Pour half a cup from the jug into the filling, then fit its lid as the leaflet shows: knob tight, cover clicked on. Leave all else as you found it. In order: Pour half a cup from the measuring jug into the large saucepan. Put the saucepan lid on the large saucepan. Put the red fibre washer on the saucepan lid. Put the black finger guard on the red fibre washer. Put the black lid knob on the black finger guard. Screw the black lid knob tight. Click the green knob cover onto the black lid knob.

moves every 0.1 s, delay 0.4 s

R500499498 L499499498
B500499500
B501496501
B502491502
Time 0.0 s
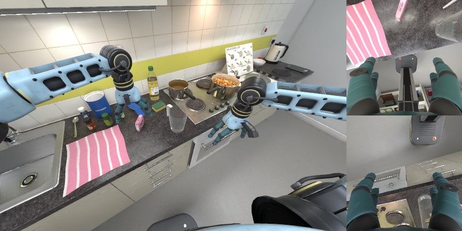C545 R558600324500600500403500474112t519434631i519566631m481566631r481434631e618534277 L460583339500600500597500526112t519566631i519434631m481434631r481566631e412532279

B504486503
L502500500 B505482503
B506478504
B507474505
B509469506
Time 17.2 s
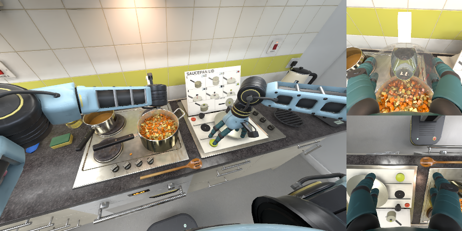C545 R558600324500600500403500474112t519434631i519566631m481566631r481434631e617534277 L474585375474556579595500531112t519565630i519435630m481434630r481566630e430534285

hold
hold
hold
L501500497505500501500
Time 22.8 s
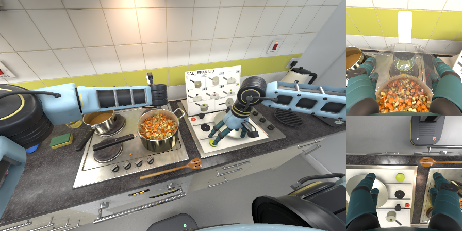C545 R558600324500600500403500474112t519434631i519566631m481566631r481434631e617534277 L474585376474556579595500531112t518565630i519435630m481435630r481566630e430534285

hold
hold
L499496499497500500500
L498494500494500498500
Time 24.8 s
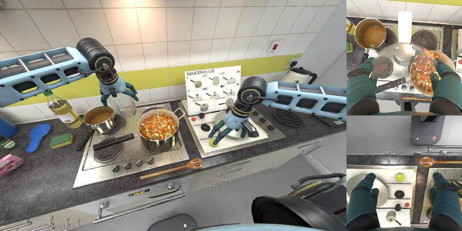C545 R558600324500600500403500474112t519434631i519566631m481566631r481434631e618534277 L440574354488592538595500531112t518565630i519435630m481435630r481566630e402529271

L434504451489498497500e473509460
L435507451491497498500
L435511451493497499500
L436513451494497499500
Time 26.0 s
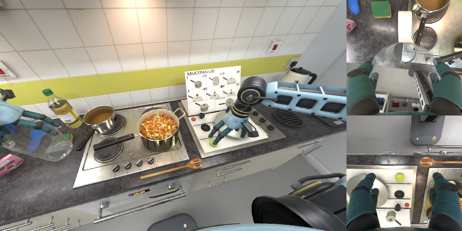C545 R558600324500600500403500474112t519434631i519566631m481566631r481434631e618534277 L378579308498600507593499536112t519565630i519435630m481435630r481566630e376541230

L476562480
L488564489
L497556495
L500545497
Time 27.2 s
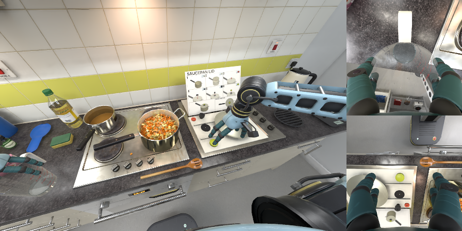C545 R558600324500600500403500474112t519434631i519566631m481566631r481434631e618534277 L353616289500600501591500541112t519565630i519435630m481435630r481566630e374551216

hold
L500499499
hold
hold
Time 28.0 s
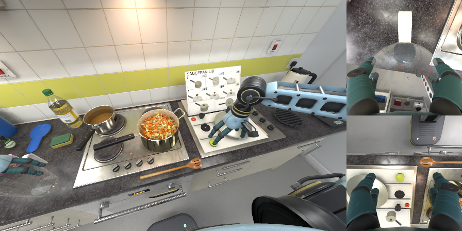C545 R558600324500600500403500474112t519434631i519566631m481566631r481434631e618534277 L353618289500600500591500541112t519565630i519435630m481435630r481566630e374551216

hold
L501501499500500500500t499481505i501536505m501537505r501460505
L501502499499500500500t500495502i500510503m500510503r500489504
Lt500501500i500499500m500499500r500501500
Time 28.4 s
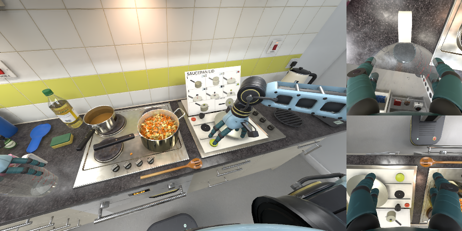C545 R558600324500600500403500474112t519434631i519566631m481566631r481434631e618534277 L353618289500600500591500541112t519565630i519435630m481435630r481566630e374551216

L501501499t500503500i500497500m500497500r500503500
Lt500504499i500496499m500496499r500504499
L500498499t500515491i500486491m500486491r500514491
L500488499t500515490i500486490m500486490r500514490
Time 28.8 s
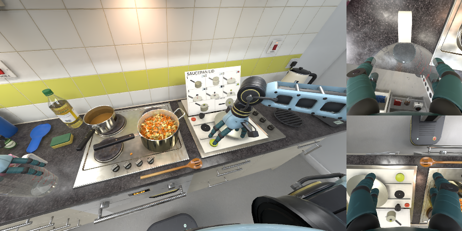C545 R558600324500600500403500474112t519434631i519566631m481566631r481434631e618534277 L353618289500600500591500541112t519566630i519434630m481434630r481566630e374551217

L501474499t500509493i500490493m500491493r500509493
L505455500500499500500t500500499i500498498m500499498r500502498
L512442501500496500500i500502501m500502501r500498501
L532444504500489500500t500499501
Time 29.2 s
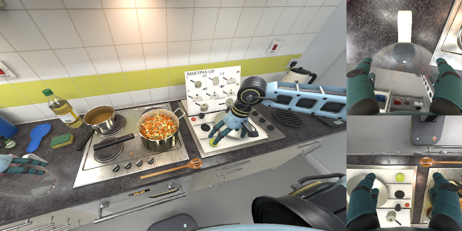C545 R558600324500600500403500474112t519434631i519566631m481566631r481434631e618534277 L353618289500600499591500541112t519574627i519427627m481426627r481574627e374551217

L552454507500481500500
L570469511499475500500
L579479513499472499500
L584485513499470499500
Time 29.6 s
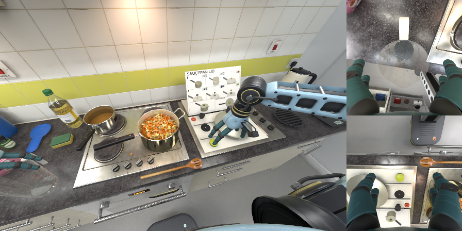C545 R558600324500600500403500474112t519434631i519566631m481566631r481434631e618534277 L354606290500600500591500542112t519581621i519418621m481419621r481581621e375550216

L585488512500470499500e501490525
L585488512500469499500e502487532
L584488512500470499500
L580489511500471498500
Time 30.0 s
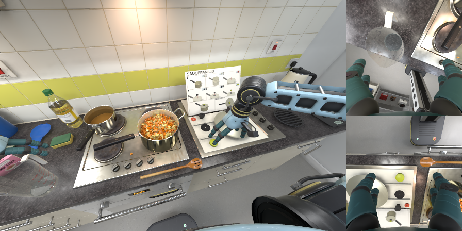C545 R558600324500600500403500474112t519434631i519566631m481566631r481434631e618534278 L372594293499600500578501562112t519581622i519419622m481419622r481581622e374549217

L573490510500474498500
L559493508500479498500
L544495505500484499500
L527497502
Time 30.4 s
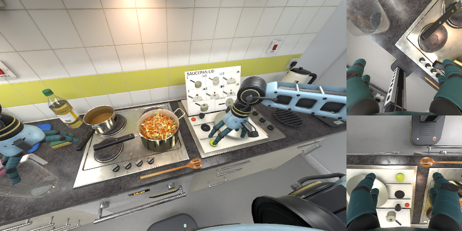C545 R558600324500600500403500474112t519434631i519566631m481566631r481434631e618534277 L399590297499600500553500585112t519581622i519419622m481420622r481581622e375545226

L513498500500495499500
hold
hold
hold
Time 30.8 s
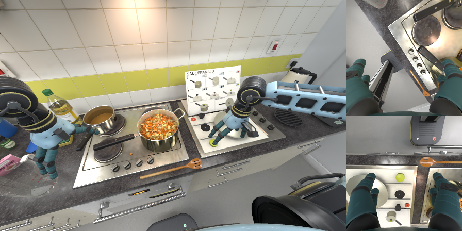C545 R558600324500600500403500474112t519434631i519566631m481566631r481434631e618534277 L419587301499600500530500595112t519581622i519419622m481420622r481581622e377542237

hold
hold
hold
L501500499
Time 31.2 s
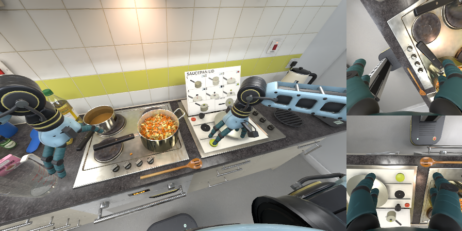C545 R558600324500600500403500474112t519434631i519566631m481566631r481434631e618534277 L423587301500600500526500597112t519581622i519419622m481420622r481581622e378541240

hold
hold
hold
hold
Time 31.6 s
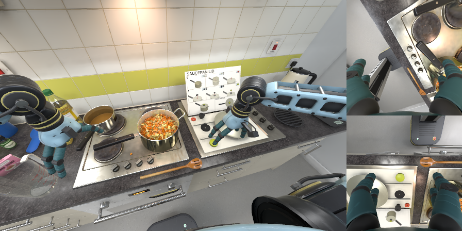C545 R558600324500600500403500474112t519434631i519566631m481566631r481434631e618534277 L423587301500600500526500597112t519581622i519419622m481420622r481581622e378541239

B501495500
B503486500
B505476500
B507467500
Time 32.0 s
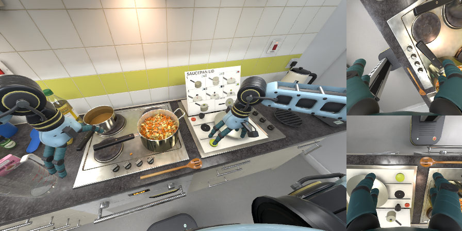C545 R558600324500600500403500474112t519434631i519566631m481566631r481434631e618534277 L423587301500600500526500597112t519581622i519419622m481420622r481581622e378541240

B509458500
B511450500
B512444500
B513440500
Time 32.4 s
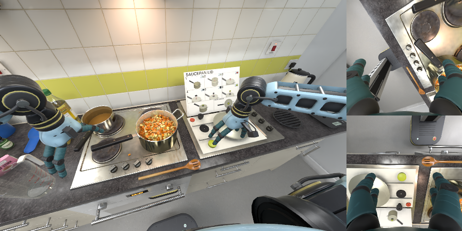C545 R559599325500600500403500474112t519434631i519566631m481566631r481434631e620534278 L423587302501600500526500597112t519581622i519419622m481420622r481581622e380541241

B514437501
B514436501
B514436500
L501500499 B514439500
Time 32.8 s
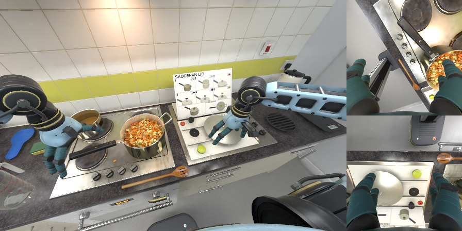C545 R558600324500600500403500474112t519434631i519566631m481566631r481434631e618534277 L423587301500600500526500597112t519581622i519419622m481420622r481581622e378541240

B513442500
B511448500
B510455500
B508463500
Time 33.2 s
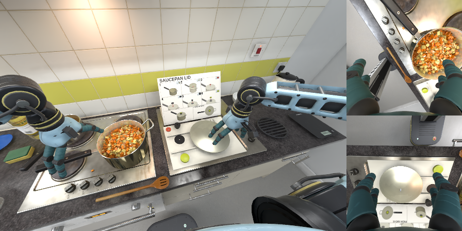C545 R558600324500600500403500474112t519434631i519566631m481566631r481434631e618534277 L423587301500600500526500597112t519581622i519419622m481420622r481581622e378541240

B506471500
B504481500
hold
hold
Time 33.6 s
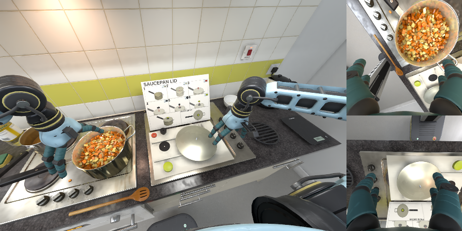C545 R558600324500600500403499474112t519434631i519566631m481566631r481434631e617534277 L423587301500600500526500597112t519581622i519419622m481420622r481581622e376541239

hold
hold
hold
hold
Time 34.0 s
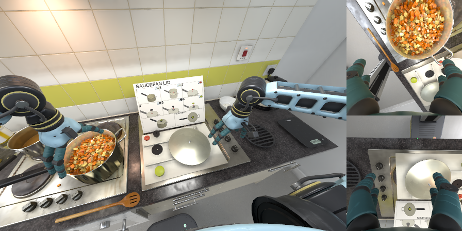C545 R558600324500600500403499474112t519434631i519566631m481566631r481434631e616533277 L422587301500600500526500597112t519581622i519419622m481420622r481581622e376541239

hold
hold
hold
hold
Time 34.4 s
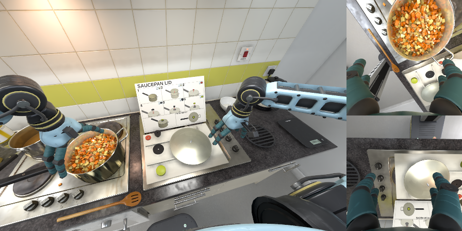C545 R558600324500600500403500474112t519434631i519566631m481566631r481434631e618534277 L423587301500600500526500597112t519581622i519419622m481420622r481581622e378541240

R501499499500499500500
R505498501500497500500
R509497504501493500500e502501496
R514495507502489500500e502501494
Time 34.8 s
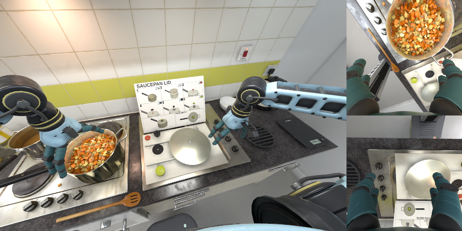C545 R558600324500600500403500474112t519434631i519566631m481566631r481434631e618534277 L423587301500600500526500597112t519581622i519419622m481420622r481581622e378541240

R519493510502484500500
R524492512502479499500
R527491513502473499500e507511489
R529491513502469499500e506512490
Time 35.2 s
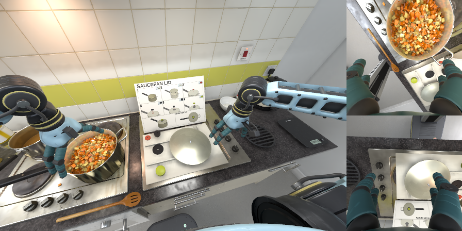C545 R559599325500600500404500471112t519434631i519566631m481566631r481434631e618534277 L423587301500600500526500597112t519581622i519419622m481420622r481581622e378541240

R529492513502464500500e506517491
R529493513501461500500e506520493
R526494513501457500500e505523497
R523495513501454500500e503523502
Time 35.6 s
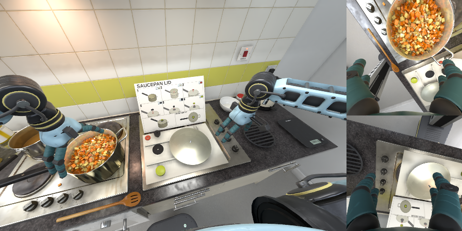C545 R566597329500600502413501451112t519434631i519566631m481566631r481434631e620536273 L423587301500600500526500597112t519581622i519419622m481420622r481581622e378541240

R519495513501452499500e502521505
R516495513501451499500e500518508
R513494512501451498500e499515510
R511494512500453498500
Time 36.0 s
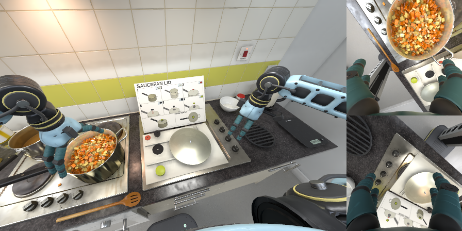C545 R575595334497600503440501420112t519434631i519566631m481566631r481434631e622541270 L423587301500600500526500597112t519581622i519419622m481420622r481581622e378541240

R509493511500456498500
R508492510500459498500
R507492508500464498500e496504511
R506492507500470497500e496503510
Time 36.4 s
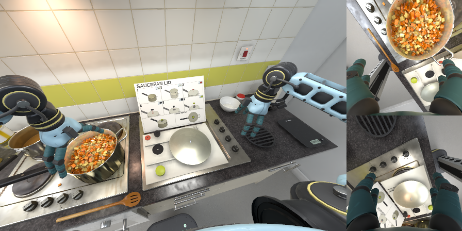C545 R581593339496600502490502401112t519434631i519566631m481566631r481434631e622547272 L423587301500600500526500597112t519581622i519419622m481420622r481581622e377541240

R504493505501477497500e496502509
R503495503500483498500e498503507
hold
Re499502503
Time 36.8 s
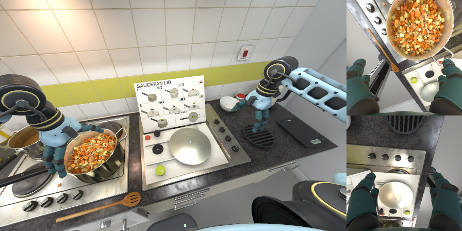C545 R584591342497600500537501407112t519434631i519566631m481566631r481434631e621550276 L423587301500600500526500597112t519581622i519419622m481420622r481581622e378541240

R500499499e500501502
Re500501501
Re500501501
Re500501501
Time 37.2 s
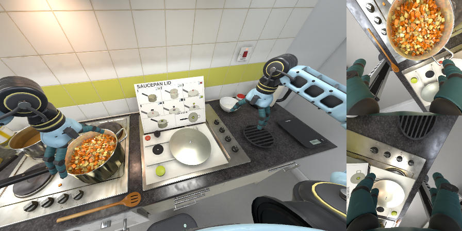C545 R585590344500600500557500418112t519434631i519566631m481566631r481434631e620551278 L423588301500600500526500597112t519581622i519419622m481420622r481581622e378541240

hold
hold
R497502497501503500500t500504500i500496500m500496500r500504500 L509502505t500495503i500504503m500504503r500496503
R494505495501507500500t500512500i500488500m500488500r500512500 L520504512500499501500t500488508i500512508m500511508r500489508
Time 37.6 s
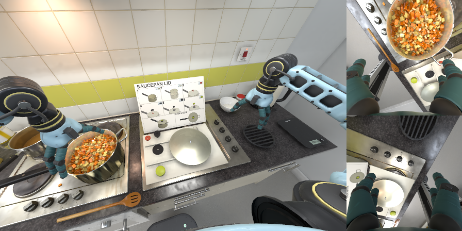C545 R585590344500600500557500418112t519434631i519566631m481566631r481434631e620551278 L423588301500600500526500597112t519581622i519419622m481420622r481581622e377541240

R490509493500512500500t500512500 L536507522500499502500t500488507m500511507r500489507
R488513492500516500500t500511500i500489500m500489500r500511500 L548510530501498503500t500489506i500511507m500512507r500488507
R485516490500519500500t500511500i500489500m500489500r500511500 L557512536501498503500t500488503i500512504m500513504r500488504
R483518488500521500500t500511500i500489500m500489500r500511500 L562513539501498503500t500490501i500512502m500512502r500489502
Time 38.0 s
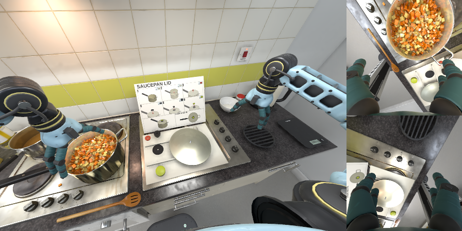C545 R585590344500600500557500418112t519435631i519565631m481565631r481435631e620551278 L423588301500600500526500597112t519580623i519420622m481420622r481580622e378541240

R481520487500523500500t500511500i500489500m500489500r500511500 L564513540501498502500t500488500i500512500m500513500r500487500e551495560
R480522486500524500500t500511500i500490500m500490500r500510500 L565514540501498502500t500488500i500511500m500512500r500488500
R478525486500525500500t500511500i500489500m500489500r500511500 L565514540502498502500t500488500i500511500m500512500r500488500
R477528485500524501500t500505500i500489500m500489500r500511500 L565515540502498503500t500488500i500512500m500512500r500488500
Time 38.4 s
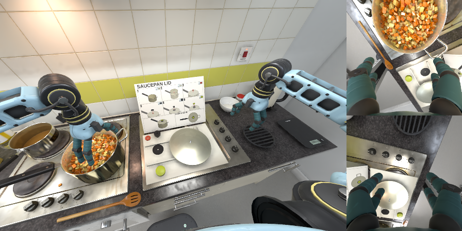C545 R582594342500600500543500410084t519450631i519551632m481551632r481449632e620551277 L436591310497600500524501597112t519564631i519434631m481434630r481566630e385540255

R475534485500523501500t500505499i500496499m500496499r500504499 L564519540502498503500t500488500i500511500m500512500r500488500
R474538485500522501500i500495499m500495499r500505499 L561526538502498502500t500488500i500511500m500512500r500488500
R474541487500519500500t500507498i500491498m500491498r500509498 L555537534t500489500i500511500m500512500r500488500
R476540488500516500500t500501500i500497500m500497500r500503500 L548547530503499501500t500495500i500511500m500510500r500489500
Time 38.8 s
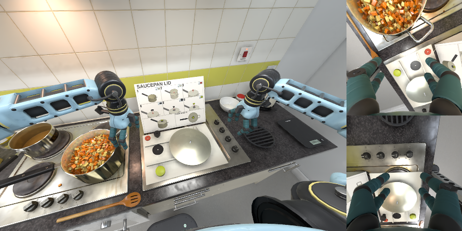C545 R575601338501600500518500402058t519465632i519539632m481539632r481461632e620551276 L457596324494600499522503598085t519549631i519448631m481449631r481552631e402539274

R479538490501511500500t500507499i500490498m500490498r500510498 L538554523t500496500i500505500m500505500r500495500
R482533491501508500500t500498501i500502501m500502501r500498501 L528556517i500505500m500504500r500496500
R486528493 L518548511t500497499i500504499m500504499r500496499
R490520495 L511536506t500492499i500513498m500513498r500487498
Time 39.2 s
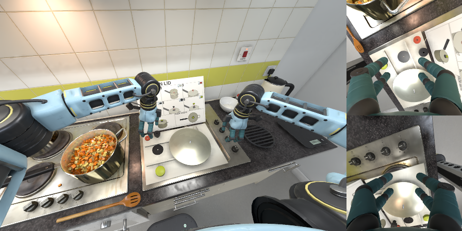C545 R567613334501600500493500400044t519470630i519530631m481530631r481470631e619554278 L477603336490600498519503598057t519534631i519461631m481463631r481538631e425543286

R494512497 L506521503t500499500i500502500m500501500r500499500
Lt500502501
R498502498 L500503499501500500500
R499500498 Lt500502500
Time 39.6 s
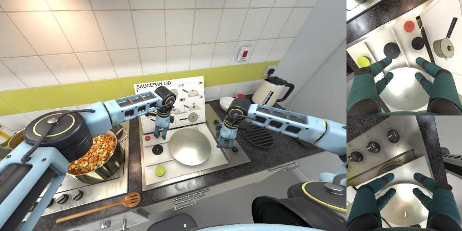C545 R561625331501600500482500402040t519471631i519528631m481528631r481472631e617559281 L487621343489599499519503598046t519530631i519468631m481469631r481531631e441553288

hold
Lm500499500
hold
hold
